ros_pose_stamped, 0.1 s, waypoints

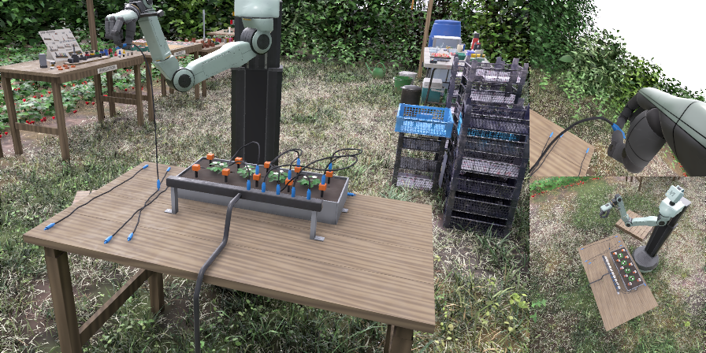R 595 -460 1288, 43 -5 -90, 86 -28 42, 0, tips 23 43 128, 25 66 131, 8 54 76, -13 52 67. Base. Camera 2270 88 1507, -93 -1 -38, -3 100 3
pose: {position: {x: 0.5946, y: -0.4600, z: 1.2883}, orientation: {x: 0.783, y: 0.582, z: 0.161, w: 0.150}}
gripper: {position: 0.0000}
thumb: {thumb_x: 0.0231, thumb_y: 0.0429, thumb_z: 0.1277}
index: {index_x: 0.0253, index_y: 0.0663, index_z: 0.1305}
middle: {middle_x: 0.0085, middle_y: 0.0539, middle_z: 0.0761}
ring: {ring_x: -0.0133, ring_y: 0.0520, ring_z: 0.0669}
base: {forward: 0.0000, left: 0.0000, turn_left: 0.000}

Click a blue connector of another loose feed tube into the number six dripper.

pose: {position: {x: 0.6450, y: -0.4189, z: 1.2886}, orientation: {x: 0.782, y: 0.583, z: 0.163, w: 0.151}}
gripper: {position: 0.0008}
thumb: {thumb_x: 0.0267, thumb_y: 0.0646, thumb_z: 0.1158}
index: {index_x: 0.0294, index_y: 0.0438, index_z: 0.1146}
middle: {middle_x: 0.0084, middle_y: 0.0535, middle_z: 0.0769}
ring: {ring_x: -0.0133, ring_y: 0.0511, ring_z: 0.0677}
base: {forward: -0.0203, left: 0.0006, turn_left: -0.060}
